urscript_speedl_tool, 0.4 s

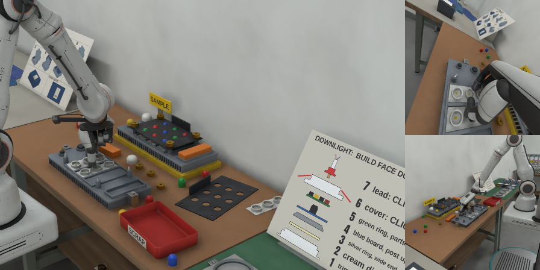R -342 872 1718, -1 100 2, -22 -2 97, 12, tips 24 42 155, 25 86 157, 9 64 89, -15 61 79, -31 59 72. Base. Camera 909, 1 41 91, 100 -1 0

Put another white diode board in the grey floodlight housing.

speedl(in_tool([0.001, 0.000, -0.009, 0.00, 0.00, 0.00]), a=5)
rq_move(227)
set_thumb([-0.002, -0.030, 0.009])
set_index([-0.004, 0.030, 0.010])
set_middle([0.000, 0.000, 0.000])
set_ring([0.000, 0.000, 0.000])
set_little([0.000, 0.000, 0.000])
set_base([0.000, 0.000, 0.000])
